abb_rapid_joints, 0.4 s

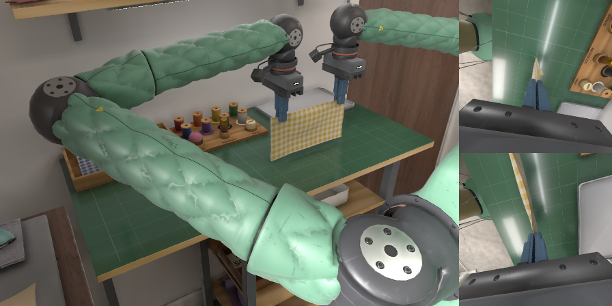R joints 100 51 -78 126 -73 102 -11, 577 -173 137, -1 0 -100, 100 -1 -1, 2. L joints 108 35 -87 122 109 -93 -4, 578 24 137, 0 -1 -100, 100 -2 0, 2. Torso joints 513. Base. Camera -142 564 574, 75 -40 -52, -49 -87 -4
T_ROB_R: MoveAbsJ [100.2,50.9,-77.9,126.4,-72.8,102.2,-11.3], vmax, fine, tool0;
T_ROB_R: g_MoveTo 2.1;
T_ROB_L: MoveAbsJ [108.0,35.1,-87.0,121.6,109.2,-93.0,-3.5], vmax, fine, tool0;
T_ROB_L: g_MoveTo 2.1;
Set_torso [513.4];
Set_base [0.0,0.0,0.0];

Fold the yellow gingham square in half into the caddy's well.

T_ROB_R: MoveAbsJ [100.7,40.3,-78.9,123.8,-73.7,100.1,-3.6], vmax, fine, tool0;
T_ROB_R: g_MoveTo 0.0;
T_ROB_L: MoveAbsJ [107.8,45.5,-87.0,124.7,109.0,-95.4,-10.5], vmax, fine, tool0;
T_ROB_L: g_MoveTo 0.4;
